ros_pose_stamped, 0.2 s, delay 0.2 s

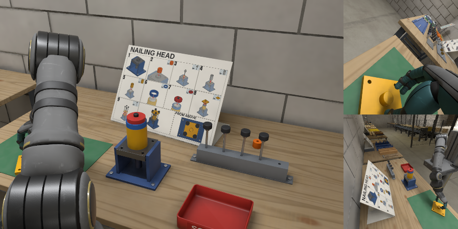R 402 422 57, 0 0 -100, 3 100 0, 37, tips 12 15 104, 20 64 105, 5 64 105. Base. Camera -174 -268 605, 82 33 -47, 38 -92 0
pose: {position: {x: 0.4020, y: 0.4219, z: 0.0571}, orientation: {x: -0.013, y: -1.000, z: 0.000, w: 0.001}}
gripper: {position: 0.0369}
thumb: {thumb_x: 0.0125, thumb_y: 0.0148, thumb_z: 0.1044}
index: {index_x: 0.0203, index_y: 0.0642, index_z: 0.1054}
middle: {middle_x: 0.0055, middle_y: 0.0645, middle_z: 0.1052}
base: {forward: 0.0000, left: 0.0000, turn_left: 0.000}

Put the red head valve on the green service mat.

pose: {position: {x: 0.4279, y: 0.3383, z: 0.1190}, orientation: {x: -0.099, y: -0.995, z: 0.000, w: 0.000}}
gripper: {position: 0.0638}
thumb: {thumb_x: 0.0125, thumb_y: 0.0008, thumb_z: 0.1044}
index: {index_x: 0.0203, index_y: 0.0772, index_z: 0.1054}
middle: {middle_x: 0.0055, middle_y: 0.0775, middle_z: 0.1052}
